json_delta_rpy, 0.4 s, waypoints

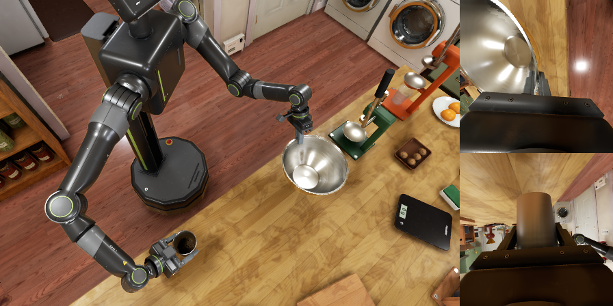R 396 -538 969, 45 75 -48, -86 52 0, 74. L 688 -26 1022, 29 -27 -92, -56 73 -39, 8. Camera 540 -701 1984, -9 48 -87, 95 29 6

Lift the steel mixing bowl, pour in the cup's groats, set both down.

{"right": {"position": {"x": 11.3, "y": -1.7, "z": 15.0}, "rotation": {"roll": -0.2, "pitch": -0.3, "yaw": -0.5}, "grip": 0.59}, "left": {"position": {"x": -4.0, "y": -7.2, "z": 4.0}, "rotation": {"roll": -0.1, "pitch": -0.4, "yaw": -2.0}, "grip": 0.00}}
